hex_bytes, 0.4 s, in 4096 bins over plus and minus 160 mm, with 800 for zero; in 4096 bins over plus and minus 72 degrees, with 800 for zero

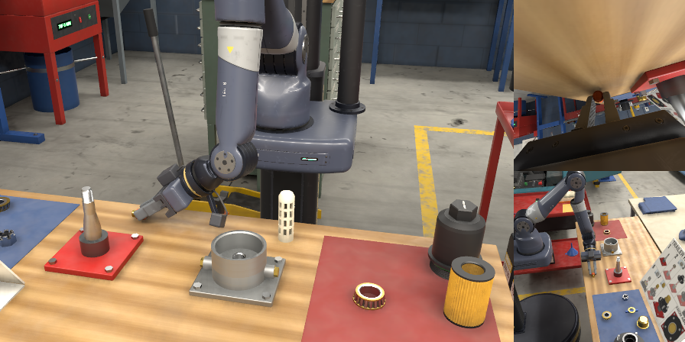R -218 521 924, -79 57 20, -24 0 -97, 18. Base. Camera 540, 0 43 90, 100 0 0

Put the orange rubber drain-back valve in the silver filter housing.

67E8056F47DC81C92DFFF800800800
